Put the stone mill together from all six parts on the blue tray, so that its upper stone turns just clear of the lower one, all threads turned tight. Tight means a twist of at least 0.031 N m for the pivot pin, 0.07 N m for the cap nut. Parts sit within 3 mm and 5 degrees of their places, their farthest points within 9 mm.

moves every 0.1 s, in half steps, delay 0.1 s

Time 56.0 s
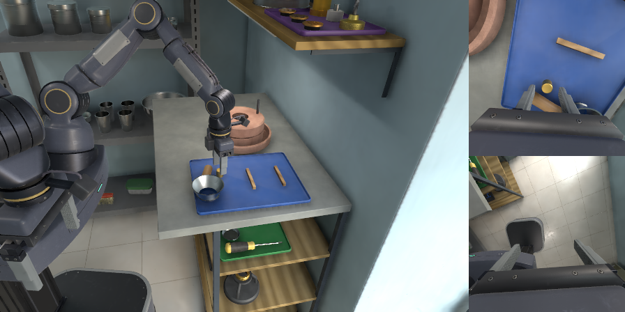C535 R432610333500600500495500400110e372517371 L494657459500600500542500409048e442550491

L498512499
L498502499
hold
hold
L498498499500500500470
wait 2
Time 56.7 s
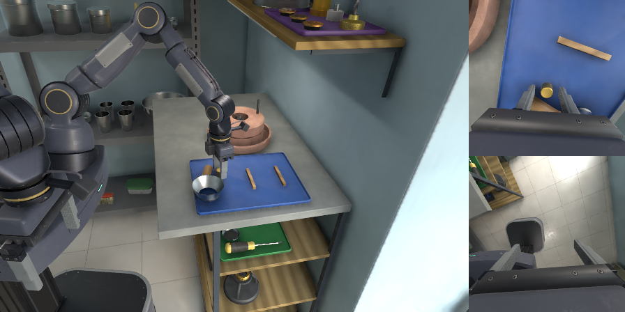C535 R432610333500600500495500400110e372517372 L494661459500600500542500409048e443552491

hold
hold
hold
hold
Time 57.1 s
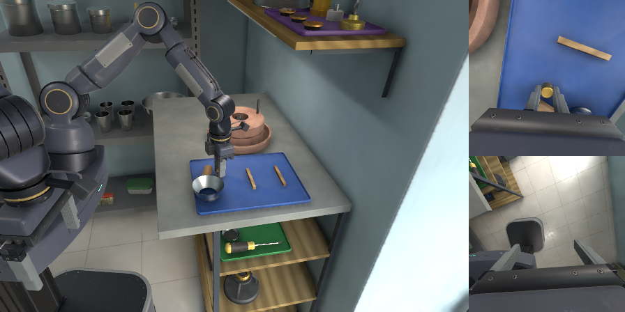C535 R432610333500600500495500400110e372517372 L494661459500600500542500409023e443552491

hold
L497488501
L499470502500498500500
L502448510500488500500
L504434524500472500500
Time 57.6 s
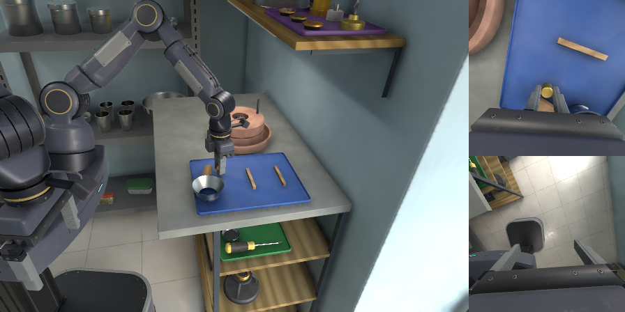C535 R432610333500600500495500400110e372517372 L494657459500600500543500410023e442550491

L509432544500452500500
L513442559500434500500
L516454567500426500500
L517462569500424500500e484490510
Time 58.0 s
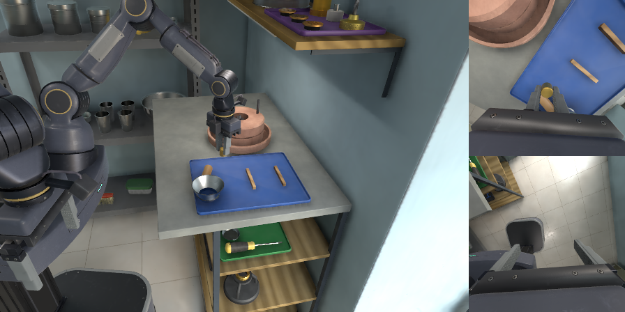C535 R432610333500600500495500400110e372517372 L497644469500600500574500433023e435544493

L516468571500422500500e489494510
L516474571500420500500e494498508
L517476569500420500500e498500505
L517478569502422501500e500502504
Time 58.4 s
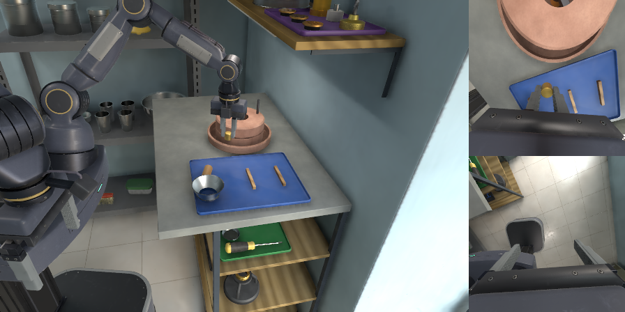C535 R432610333500600500495500400110e372517371 L501638484500600499599500484023e432542495

L518478567503424499500
L517480569501422498500
L517478569500422500500
L516478571500422500500
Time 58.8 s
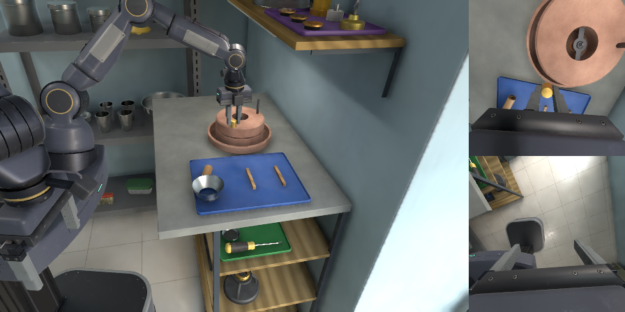C535 R432610333500600500495500400110e372517371 L505634499500600500591500541023e433543495

L515478568501422498500
L515480568501420498500
L516484567500424500500
L514492561500430500500
